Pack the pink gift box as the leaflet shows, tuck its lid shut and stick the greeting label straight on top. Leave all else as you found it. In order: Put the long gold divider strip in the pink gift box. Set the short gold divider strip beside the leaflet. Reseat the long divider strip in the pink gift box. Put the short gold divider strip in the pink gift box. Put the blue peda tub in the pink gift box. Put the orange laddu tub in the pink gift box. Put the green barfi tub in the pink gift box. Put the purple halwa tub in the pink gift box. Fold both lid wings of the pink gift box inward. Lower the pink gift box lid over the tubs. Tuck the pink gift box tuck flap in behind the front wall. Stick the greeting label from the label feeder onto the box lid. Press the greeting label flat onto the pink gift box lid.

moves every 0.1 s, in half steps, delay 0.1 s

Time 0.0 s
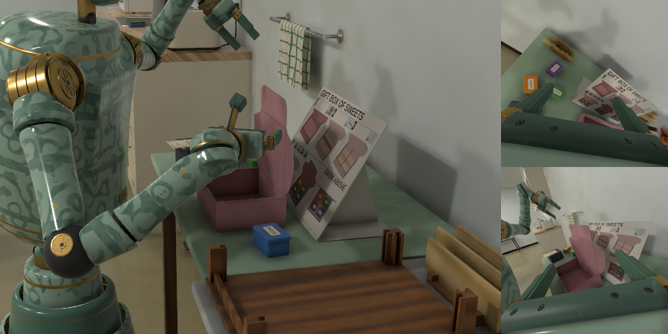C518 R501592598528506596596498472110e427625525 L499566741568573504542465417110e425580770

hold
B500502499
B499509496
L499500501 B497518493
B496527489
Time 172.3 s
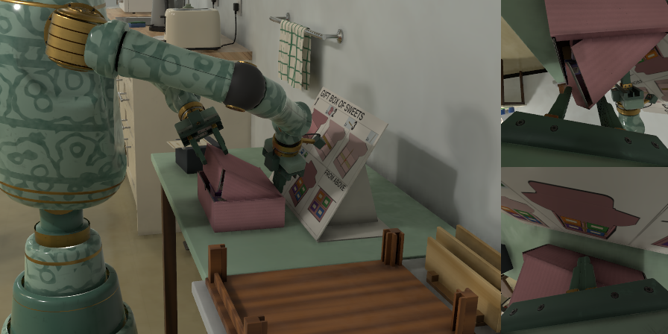C518 R518647664488593535555536424000e497566584 L482626666543552426588457521047e417578764

L492526501507500478500e462544489
L491524499505500481513e458544486
L489520500503500490500e468532489
L487512499501500502517
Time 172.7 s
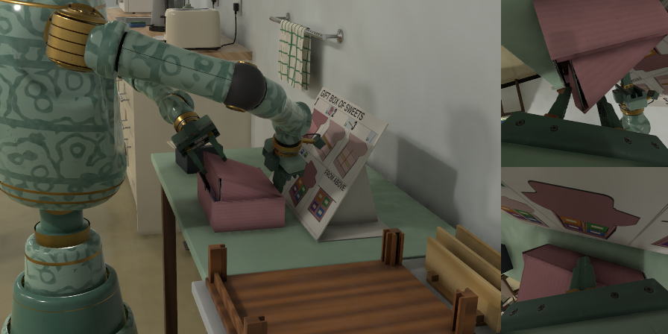C518 R518647664488593535555536424000e497566584 L481631666550547427580444519060e409587762

L484510498499498513500
L483510496496498519500
L483514494496500519500
L485514495497500514500
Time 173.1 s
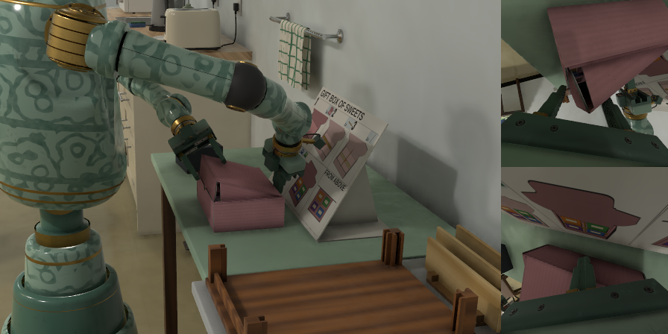C518 R518647664487593535555536424000e497566584 L478634665546550427585451520066e409587762

L490508497497500510500
hold
hold
hold
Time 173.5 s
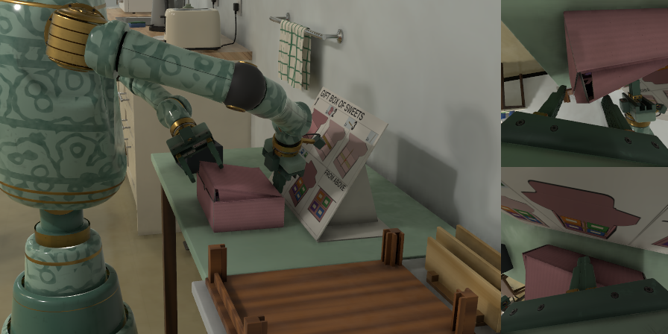C518 R518647664487593535555536424000e497566584 L477635665544551426587456521066e410586762

L496510500500500506500
L493520498498500511500
L493524498497500510500
L493524498498500507500e512498498
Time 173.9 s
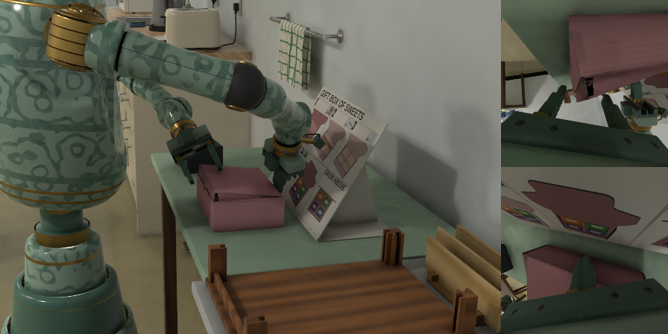C518 R518647664487593535555536424000e497566584 L476637665542553426589459521066e411586761

L493524498498500507500
L496520500
hold
L498508501501500504500
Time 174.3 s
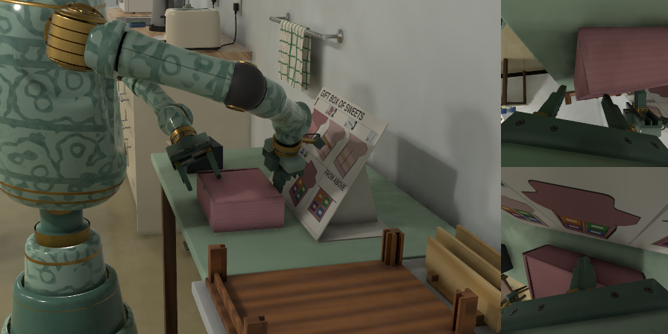C518 R518647664488593535555536424000e497566584 L475641664540552425590463522067e412586761

hold
hold
R509484495 L492488501
R518466487 L484466502
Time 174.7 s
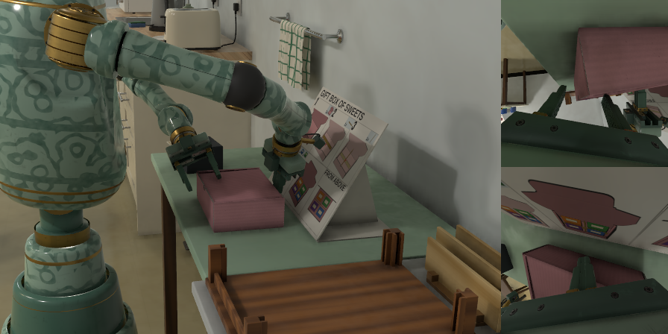C518 R518646663487593535555536424000e497565583 L474641665539553425591463521066e412586761

R519454476 L482444509
R511450468 L481438518
R505450464 L481440529496496506500
R503452463 L481446535490492512500e478444532
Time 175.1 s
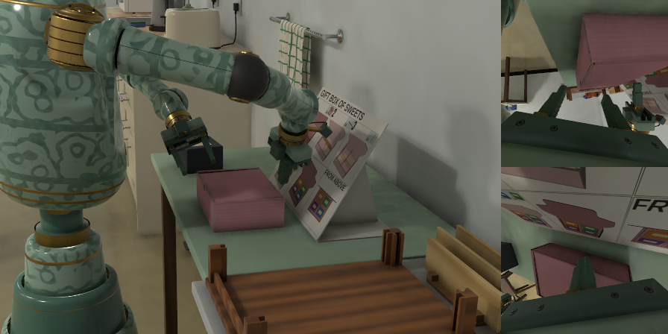C518 R521636657488593535555536424000e499559576 L471629669539554425591466523066e407580766

R502458467 L483454541484488519500e475440531
R501468474 L484458542479486523500
R499482485 L482462543478484526500
L482464541476484526497
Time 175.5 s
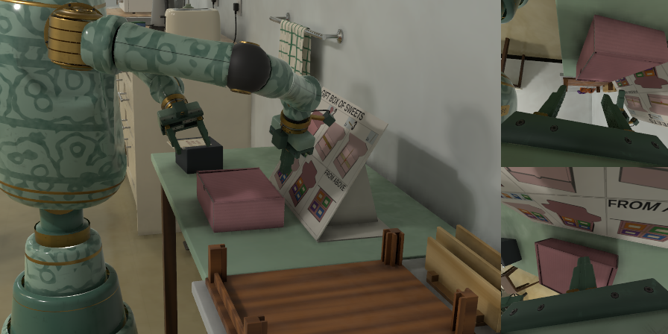C518 R522630652488593535555536424000e499555571 L468621677538550423592481534066e402571771

L484468536476484526500
L484474530477482524497
L484480525477482524500
L484482525476482522497
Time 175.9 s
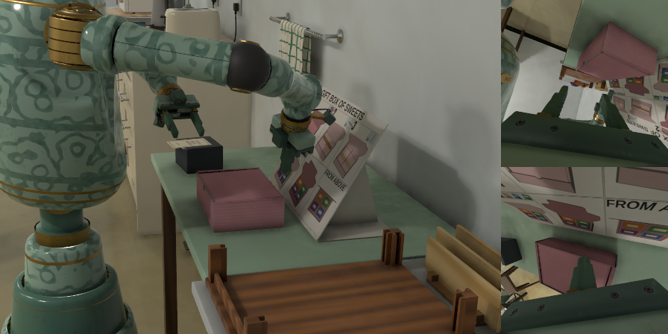C518 R522629652488593535555536424000e499554570 L464615685540544420588507548060e391562774

L484484525474482523500
L484488525474482523497
L484492525476480522500
L484494525476480522497
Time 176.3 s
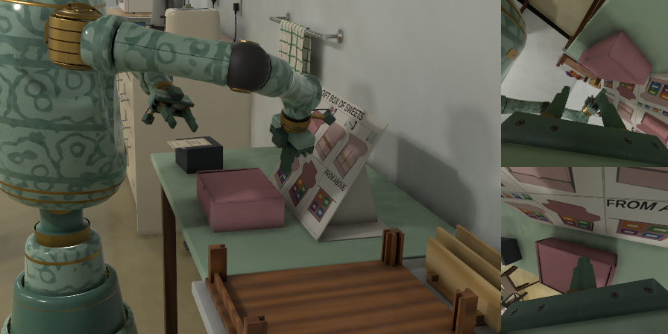C518 R522629652487593535555536424000e499554570 L460613691544537418577530556054e384559774

L482496526476480522500
L485498527476478522497
L486500531476478520500
L484502532476478520497
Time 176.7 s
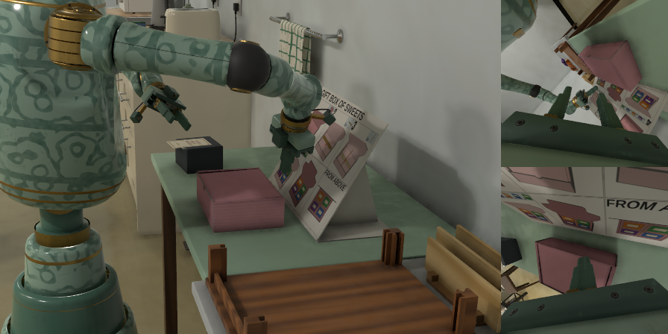C518 R522629652487593535555536424000e499554570 L457613696550532419564549559048e380555774

L485504534476476520500
L485506534477476519497
L485510538477476518500
L483512539477476518497
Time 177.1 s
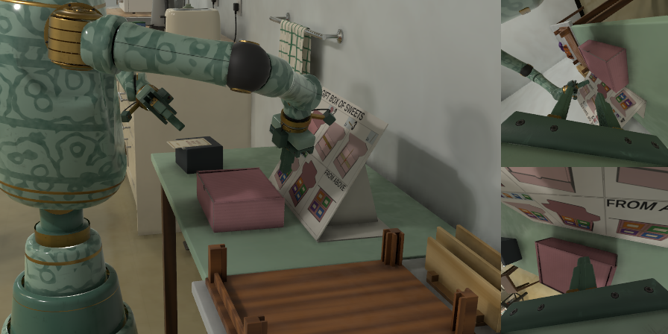C518 R522629652487593535555536424000e499554570 L454614703559526423546567558042e377550775

L483516541477474518500
L483516541479474517497
L483516541479474517500
L480520544479474517497
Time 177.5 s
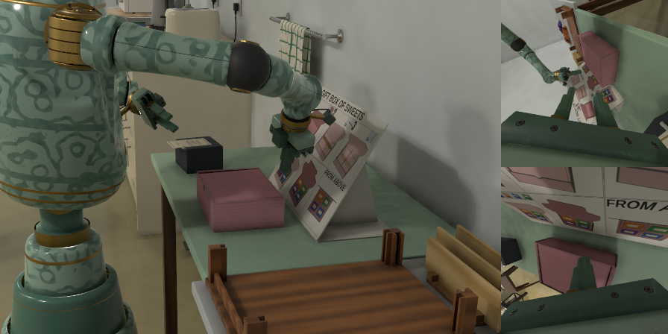C518 R522629652487593535555536424000e499554570 L450618713570522432524582551036e376546774

L481522546478474515500
L481524546478472515497
L480524544478472515500
L480524544477472513500
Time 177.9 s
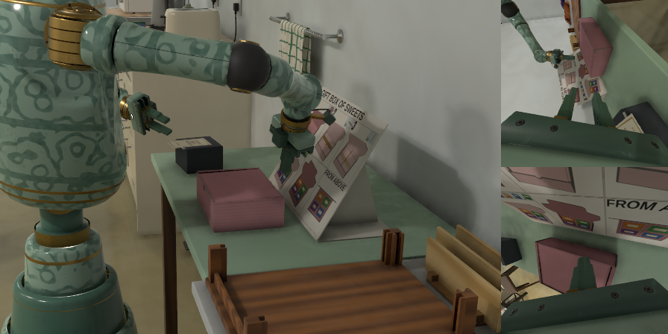C518 R522629652487593535555536424000e499554570 L446623722580520443505592540030e375546774

L482526543479472512500
L482526541480472514500
L483526539482470513500
L482526537481470512500
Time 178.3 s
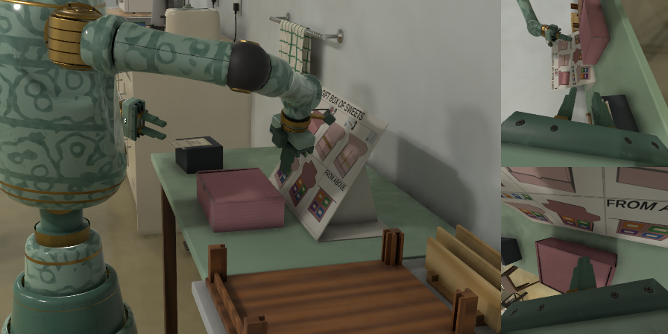C518 R522629652487593535555536424000e499554570 L442628731588521458489596524030e374549774

L484526536481470512500
L485526534481470512500
L487524527482468513500
L490520519482468513500
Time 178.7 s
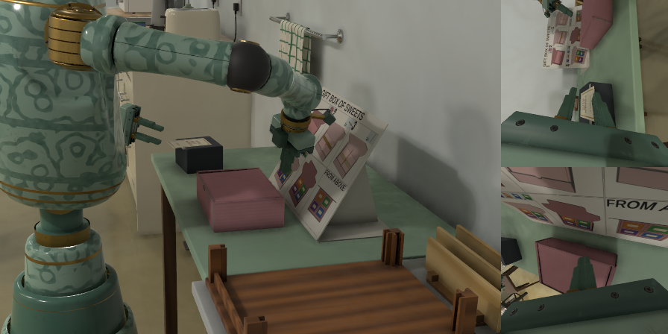C518 R522629652488593535555536424000e499554570 L439633737593524472478597509030e374551774

L496518512483470511500
L499516509485472510500
L500512504488478509500
L499508503492484507500
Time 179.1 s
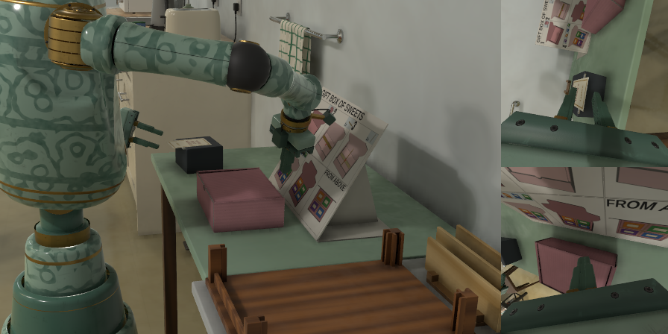C518 R522629652488593535555536424000e499554570 L439637740595529488470595492030e374554773

L498504501495492504500
hold
hold
hold
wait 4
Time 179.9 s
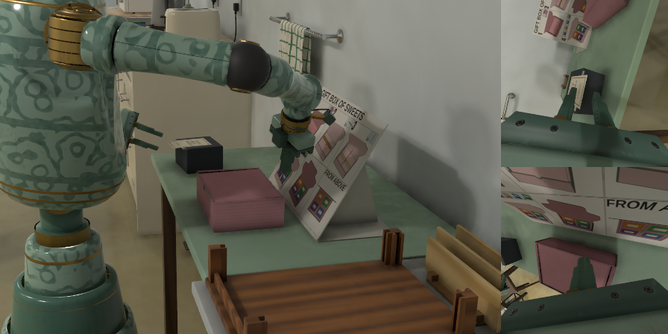C518 R522629652488593535555536424000e499554570 L439638740595531492468594487030e374554773

hold
R502500499
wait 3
L512502504
L525506510500498500500
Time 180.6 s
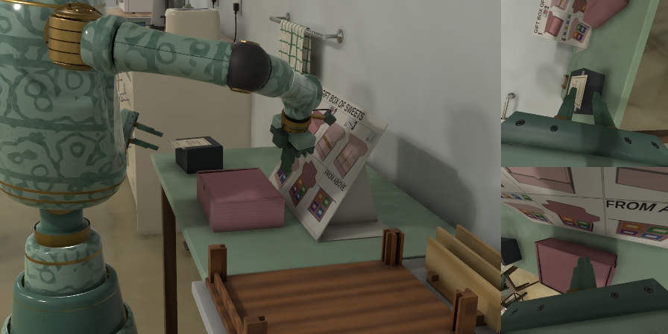C518 R522629652487593535555536424000e499554570 L439638740595531492468594487030e374555773

L528506511
L523502508
L520500507
L520500507
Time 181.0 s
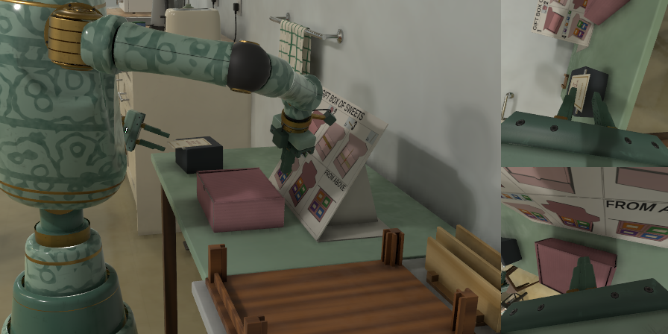C518 R522630652488593535555536424000e499554570 L444639742595531493468594487030e374556773

L518500508
L518500508
hold
hold
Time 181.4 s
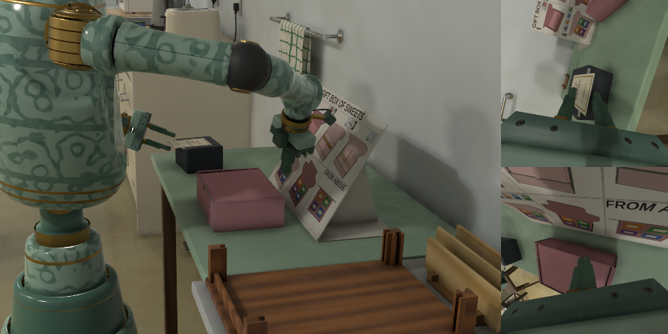C518 R522629652488593535555536424000e499554570 L448639744595531493468594487030e375556773

hold
L500498500500500500494
L500498500
L500498500500500500494
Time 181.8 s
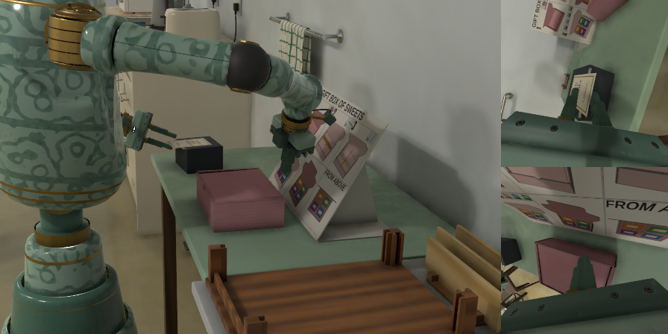C518 R522629652488593535555536424000e499554570 L448639744595531493468594487024e375556773

hold
L499500498500500500494
hold
L500500500500500500497
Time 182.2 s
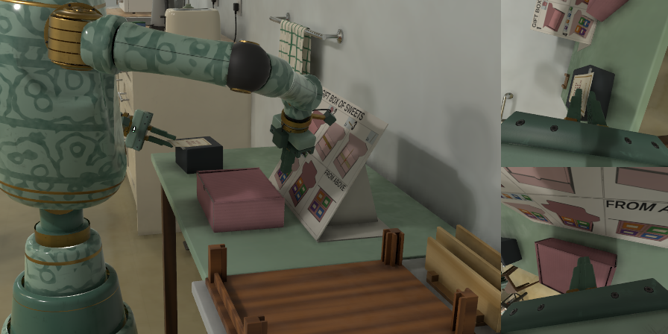C518 R522630652488593535555536424000e499554570 L448639744595531493468594487011e375556773

hold
L498498501500500500497
hold
L497502499500500500497
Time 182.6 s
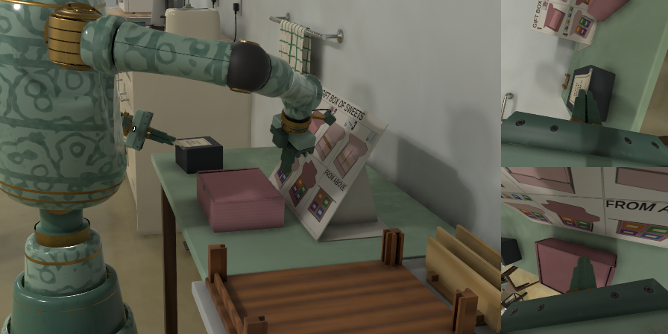C518 R522629652488593535555536424000e499554570 L449638744595531493468594487001e375556773

hold
hold
hold
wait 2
R510486505502496493500 L495484498
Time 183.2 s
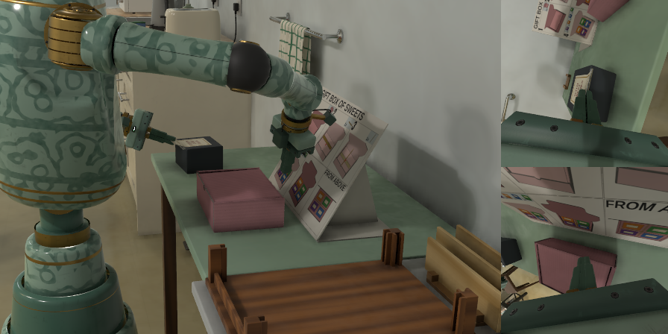C518 R522630652487593535555536424000e499554570 L449638744595530493469594488000e375556773

R523474508503494486500 L492460497
R528470511504492483500 L490442495
R523476508503494486500 L492436495
R515486505503496490500 L492434497
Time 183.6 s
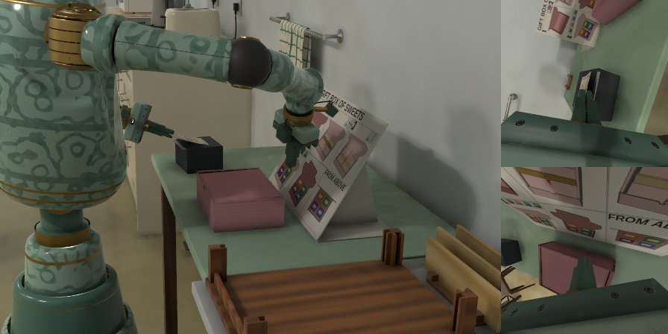C518 R526625654494593537561532428000e499552571 L447630744595531493468594487000e375546774

L494434496
L494442496
L495454498
L497474499
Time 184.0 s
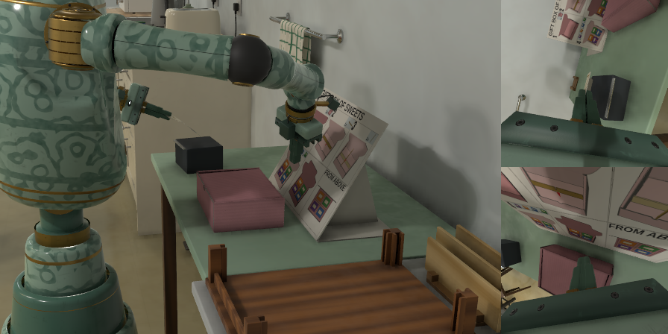C518 R527624654496593538563531429000e499551571 L446617743595531493468594487000e375533773

hold
hold
hold
hold
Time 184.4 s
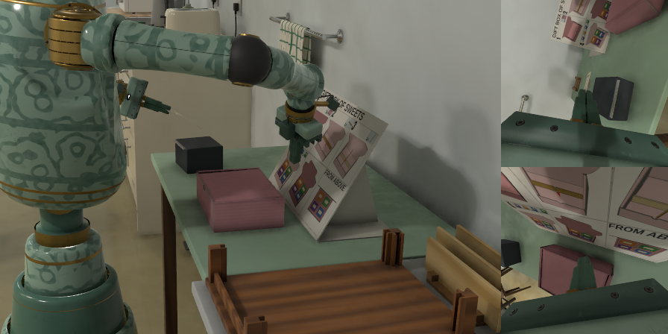C518 R527624654496593538563531429000e499551571 L445615743595531493468594487000e375532773

B499495494
B497488484
B495479473
B493470462
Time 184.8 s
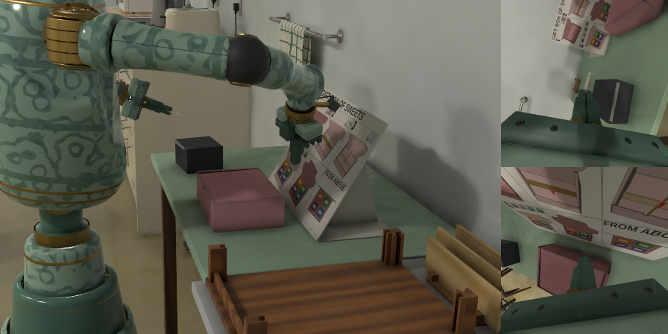C518 R528624647498593537561531427000e496551561 L449616739595531490468594488000e381533769

B491462452
B489457443
B487452438
B485448432
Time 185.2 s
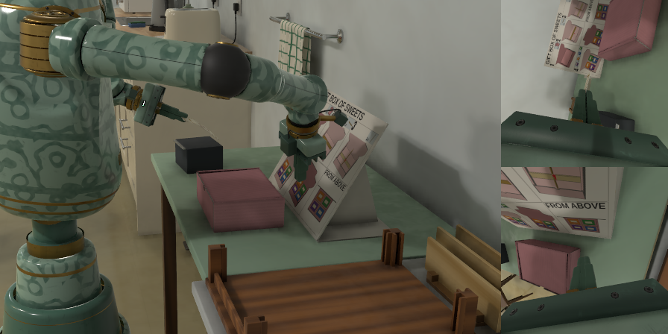C518 R528624610503593537549531419000e483551528 L463615712592531476467594493000e402533751

B485446430
B485445428
B486446431
B486449434
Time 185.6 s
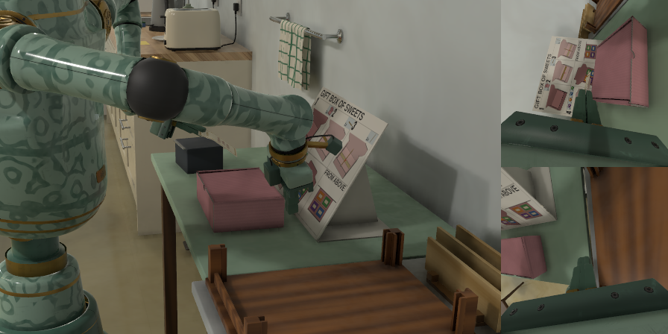C518 R520624566510593537534531411000e464551498 L474615678586531460466594499000e419533731

B487452438
B489458446
B491465455
B493473465
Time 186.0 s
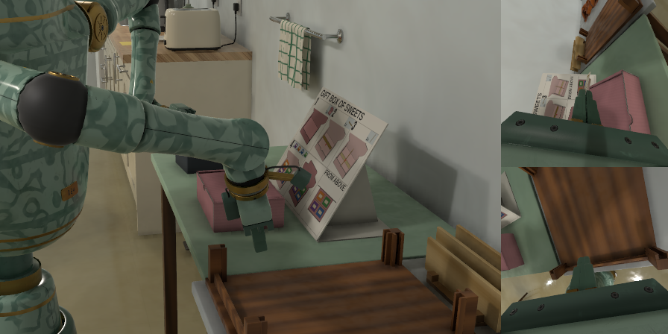C518 R504624523516592534518532407000e437551466 L479615642578531446466594505000e434533704

R501498506 B496481476
B498491488
hold
hold
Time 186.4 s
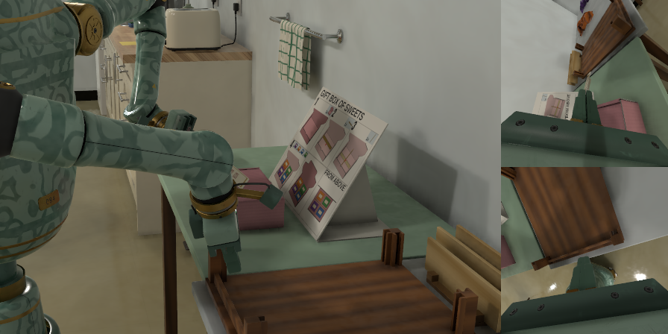C518 R495624507519592533510532406000e424551455 L479615626574531440467594508000e439533692

hold
hold
hold
hold
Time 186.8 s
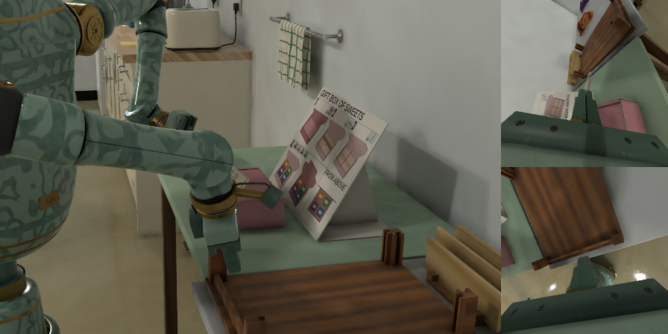C518 R496624507519593533510531406000e425551455 L479615627574531440467594508000e439533693

L508498517499494502500
L517496536501486503500
L526494554501476506500
L532492567501470506500
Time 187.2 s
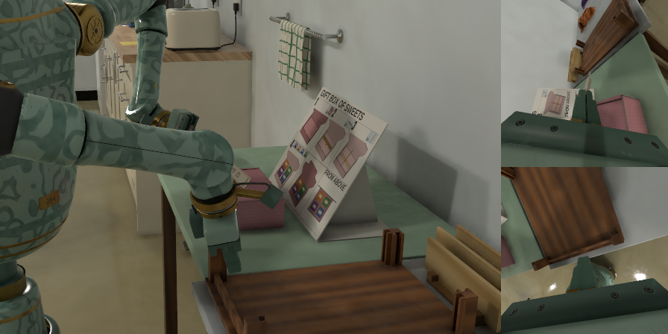C518 R496624507519593533510531406000e425551455 L482615632577532445465593505000e439530692

L535492577500468507500
L537492578500468507500
L535492574498468506500
L532492567499470504500
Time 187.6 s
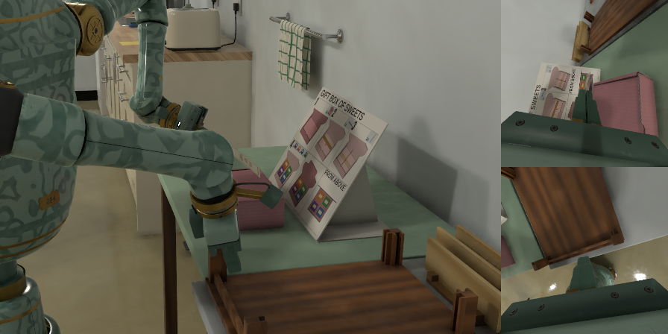C518 R496624508519593533510531406000e425551455 L489614648585537463459591497000e439523691

L524494554502476504500
L518494538501484503500
L508496520
L503498507500496500500
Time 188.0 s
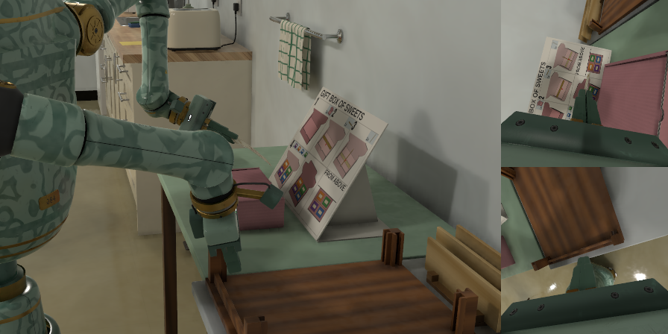C518 R496624507519593533510531406000e425551455 L494613658589539476457590490000e438521690

hold
hold
hold
hold
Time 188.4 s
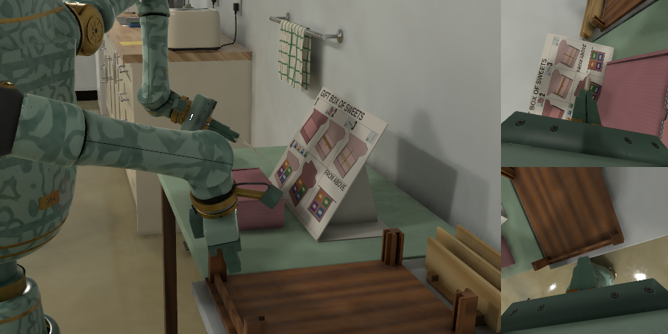C518 R496624507519593533510531406000e425551455 L494613658589539477458590490000e438521690

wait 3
L498500499
hold
hold
L500498500
hold
L498500499
L493514503
L488530504
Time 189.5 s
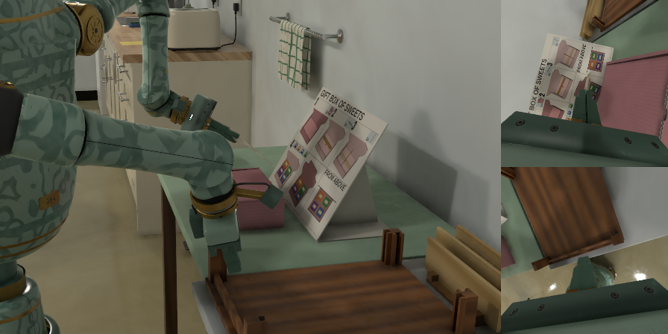C518 R496624507519593533510531406000e425551455 L494614658589539477458590490000e439522690

L483538503
L482538502
L478536500
L476536496
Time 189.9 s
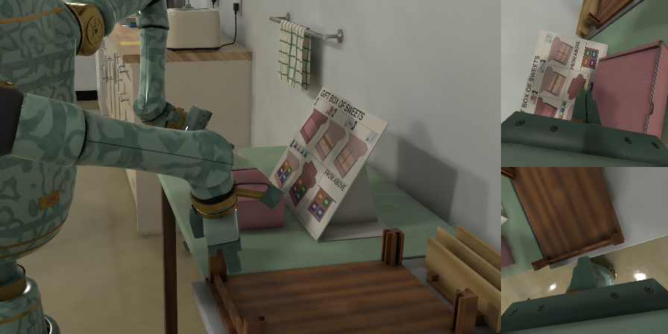C518 R496624507519593533510531406000e425551455 L490622658589539477458590490000e439530692

L478536497
L482534498
L485532497
L487530498
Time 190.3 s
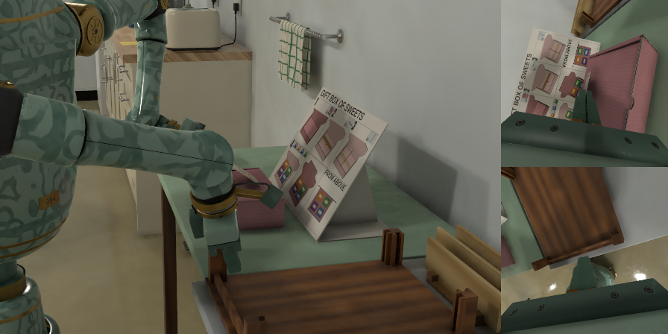C518 R496624507519593533510531406000e425551455 L486629657589539477458590490000e439538693

L489526498
L491524499
L494522498
L496520499502500501500
